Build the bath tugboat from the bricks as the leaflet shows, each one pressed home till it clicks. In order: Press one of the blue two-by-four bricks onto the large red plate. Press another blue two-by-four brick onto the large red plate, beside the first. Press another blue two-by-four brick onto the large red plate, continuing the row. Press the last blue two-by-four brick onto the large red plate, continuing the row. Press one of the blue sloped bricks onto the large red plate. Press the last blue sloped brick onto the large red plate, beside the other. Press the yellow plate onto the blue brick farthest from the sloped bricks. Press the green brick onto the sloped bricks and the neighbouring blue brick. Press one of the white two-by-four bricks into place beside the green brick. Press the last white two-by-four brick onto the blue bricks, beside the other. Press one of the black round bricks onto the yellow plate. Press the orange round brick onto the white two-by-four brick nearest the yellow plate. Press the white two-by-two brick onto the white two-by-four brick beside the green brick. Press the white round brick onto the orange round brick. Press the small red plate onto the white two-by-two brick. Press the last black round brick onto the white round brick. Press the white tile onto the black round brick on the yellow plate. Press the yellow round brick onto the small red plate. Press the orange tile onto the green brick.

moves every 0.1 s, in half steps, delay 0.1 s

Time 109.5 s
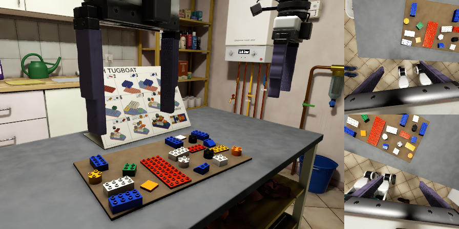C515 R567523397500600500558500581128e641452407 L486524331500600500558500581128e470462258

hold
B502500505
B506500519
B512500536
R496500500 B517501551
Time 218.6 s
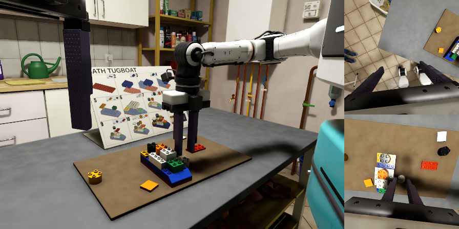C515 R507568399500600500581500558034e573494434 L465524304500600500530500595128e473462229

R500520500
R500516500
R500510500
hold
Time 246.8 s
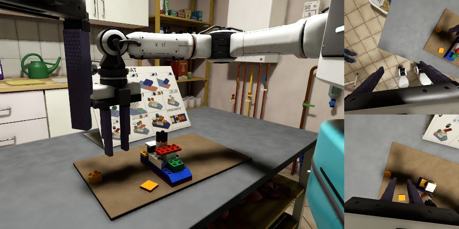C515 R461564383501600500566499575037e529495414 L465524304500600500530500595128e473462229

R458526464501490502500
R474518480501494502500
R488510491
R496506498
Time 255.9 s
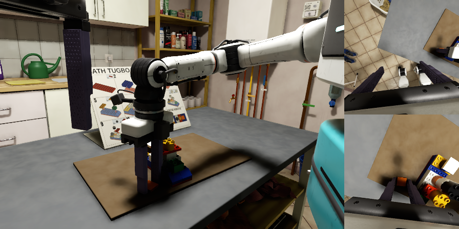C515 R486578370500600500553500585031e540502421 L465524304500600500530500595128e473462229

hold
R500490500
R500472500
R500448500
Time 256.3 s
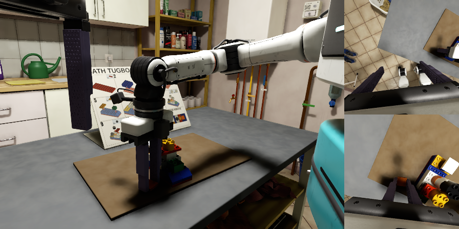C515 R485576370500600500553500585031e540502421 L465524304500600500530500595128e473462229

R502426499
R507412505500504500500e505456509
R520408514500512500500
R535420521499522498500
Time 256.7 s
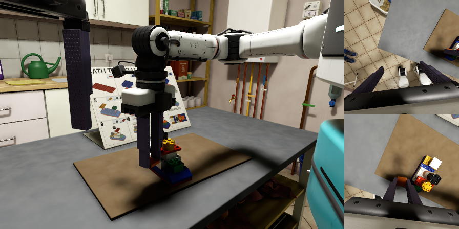C515 R487560371499600500555500584031e540495423 L465524304500600500530500595128e473462229

R548442530499530498500
R551472532499534498500
R548502530499532498500
R539526523500524500500
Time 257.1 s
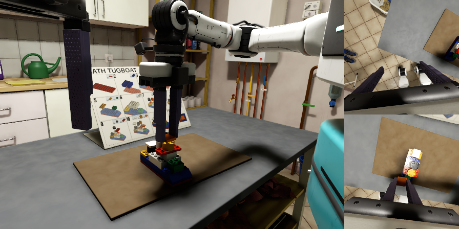C515 R497549377500600500572500569031e550490428 L465524304500600500530500595128e473462229

R526542517502516499500
R515552510502510499500
R505552504
R501542502
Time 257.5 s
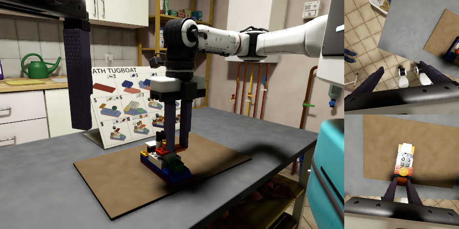C515 R502559380500600500579500561031e557493431 L465524304500600500530500595128e473462229

R500524500
R499510498
hold
hold
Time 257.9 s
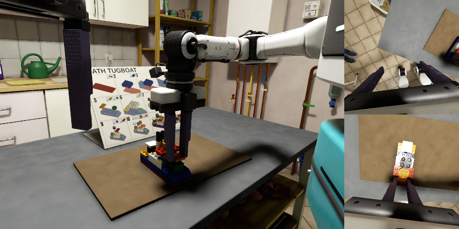C515 R501563380500600500579500561031e557495431 L465524304500600500530500595128e473462229

hold
R498508504
R494514506
R497512506
R500506504
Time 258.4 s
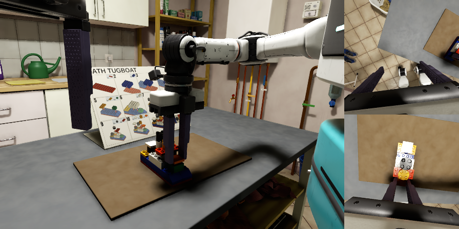C515 R501565381500600500579500561031e557496430 L465524304500600500530500595128e473462229

R499504503
R497502502
R497502499
R498504497
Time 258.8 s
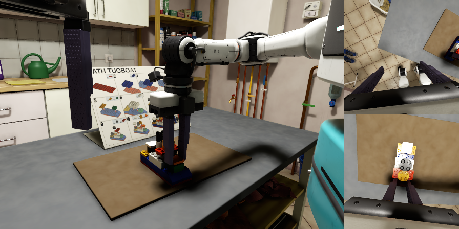C515 R501566382500600500579500561031e558496430 L465524304500600500530500595128e473462229

R498514497
R500522500
R500522500
hold
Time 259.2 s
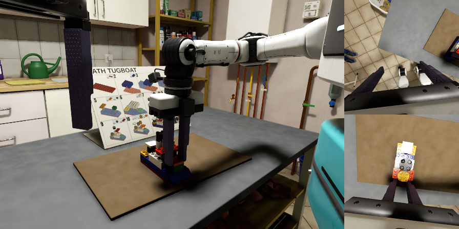C515 R501567382500600501579499561031e557496430 L465524304500600500530500595128e473462229

hold
R500510500
R500502500497500499510
R500500500497500499509
hold
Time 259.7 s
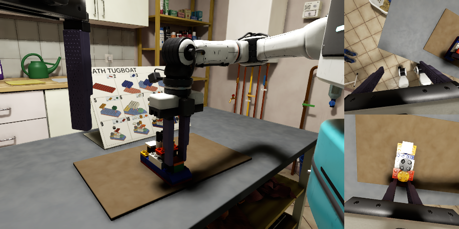C515 R501567382500600500579500561031e557497430 L465525304500600500530500595128e473462229

hold
R499496498
R499480498
R500462500
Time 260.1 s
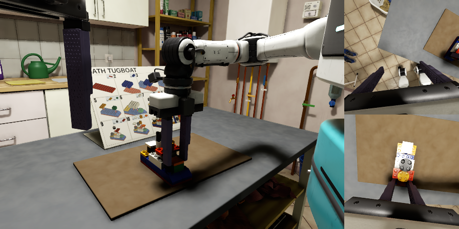C515 R501566382500600500579500561040e558497430 L465524304500600500530500595128e473462229

R501448502e498472501
R503438505500500500540
R508438521
R513442541
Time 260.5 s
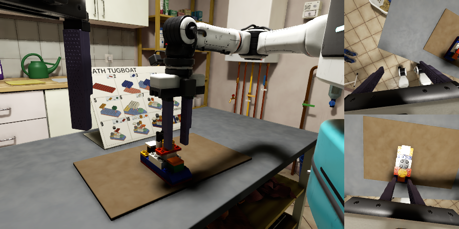C515 R501554382500600500579500561040e558492431 L465524304500600500530500595128e473462229

R521450567
R528458583
R531464588
R526468584
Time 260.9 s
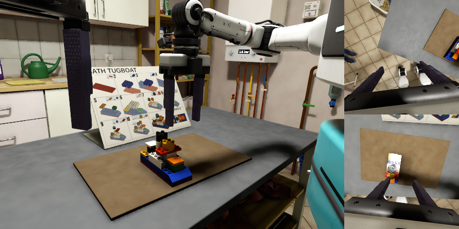C515 R506543398500600499579501561080e569488433 L465524304500600500530500595128e473462229

R523474570502500499500
R517478553
R509482532
R504488514
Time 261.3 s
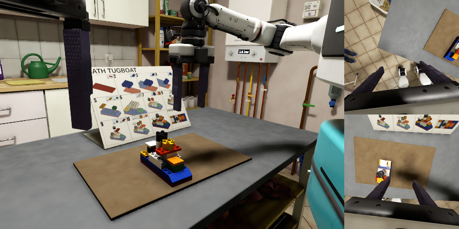C515 R510538411500600499579500561080e579487434 L465524304500600500530500595128e473462229

R500494504
hold
R500500500
hold
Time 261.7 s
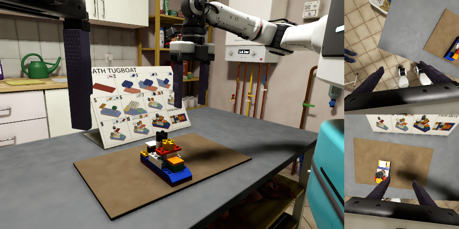C515 R510537413500600500579500561080e580487434 L465524304500600500530500595128e473462229

hold
hold
hold
hold
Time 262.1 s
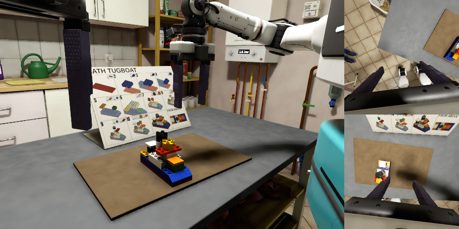C515 R510537413500600500579500561080e580487434 L465524304500600500530500595128e473462229

hold
hold
hold
hold
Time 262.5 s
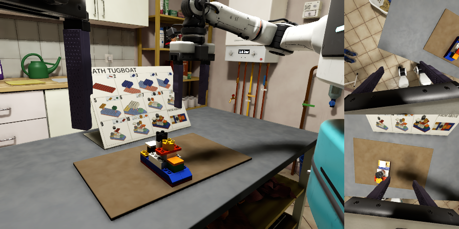C515 R510537413500600500579500561080e580487434 L465524304500600500530500595128e473462229

done
